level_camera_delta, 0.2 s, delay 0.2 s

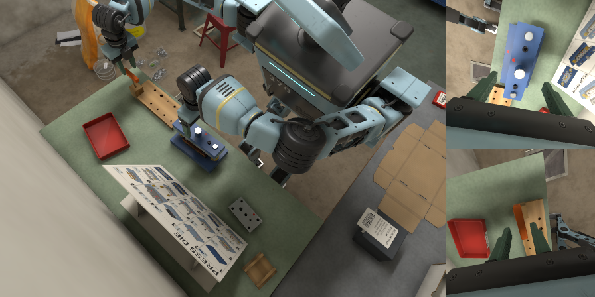R -319 772 711, 0 100 1, 68 -1 74, 35. L -52 757 463, -1 100 0, -62 0 -78, 84. Base. Camera 938, 4 89 45, 100 -4 0

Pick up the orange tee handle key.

R500500500500500500500 L500521500500501500500 B500500500
